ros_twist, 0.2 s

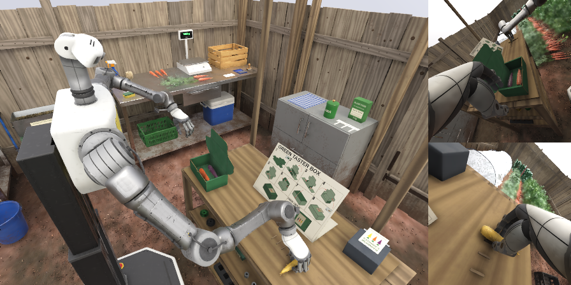R 639 -492 892, 1 -1 -100, 10 -100 1, 18, tips 16 33 134, 25 68 135, 7 67 135, -11 64 131. L 469 331 1067, 8 -15 -99, -48 86 -17, 47, tips 13 -19 134, 25 -82 135, 6 -83 135, -12 -83 131. Base. Camera 124 -809 1822, 35 74 -57, 90 -43 0

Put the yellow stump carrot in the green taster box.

right_twist: {linear: {x: 0.000, y: 0.000, z: 0.000}, angular: {x: 0.00, y: 0.00, z: 0.00}}
right_gripper: {position: 0.003}
right_thumb: {thumb_x: 0.000, thumb_y: 0.000, thumb_z: 0.000}
right_index: {index_x: 0.000, index_y: 0.000, index_z: 0.000}
right_middle: {middle_x: 0.000, middle_y: 0.000, middle_z: 0.000}
right_ring: {ring_x: 0.000, ring_y: 0.000, ring_z: 0.000}
left_twist: {linear: {x: 0.000, y: 0.000, z: 0.000}, angular: {x: 0.00, y: 0.00, z: 0.00}}
left_gripper: {position: 0.047}
left_thumb: {thumb_x: 0.000, thumb_y: 0.000, thumb_z: 0.000}
left_index: {index_x: 0.000, index_y: 0.000, index_z: 0.000}
left_middle: {middle_x: 0.000, middle_y: 0.000, middle_z: 0.000}
left_ring: {ring_x: 0.000, ring_y: 0.000, ring_z: 0.000}
cmd_vel: {linear: {x: 0.000, y: 0.000}, angular: {z: 0.00}}
